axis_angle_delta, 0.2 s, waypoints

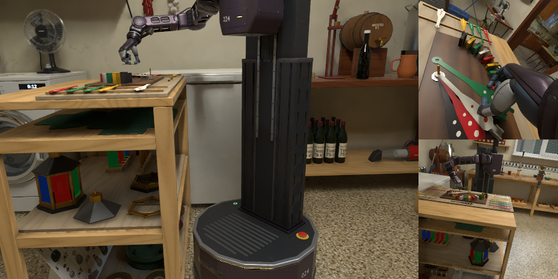R 252 -495 911, -4 16 -99, 97 23 0, 14, tips 13 16 91, 15 50 92, 5 36 58, -8 35 51, -18 33 47. Base. Camera 879 758 944, -62 -74 -27, -76 65 -2

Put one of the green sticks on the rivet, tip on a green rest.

position: 0.1 -0.1 -0.6; rotation: -0.41 -0.57 -0.71 0.7; gripper: 1.1; thumb: 0.1 0.2 -0.1; index: 0.1 -0.3 -0.2; middle: 0.0 0.0 0.1; ring: 0.0 0.0 0.0; little: 0.1 0.0 0.1
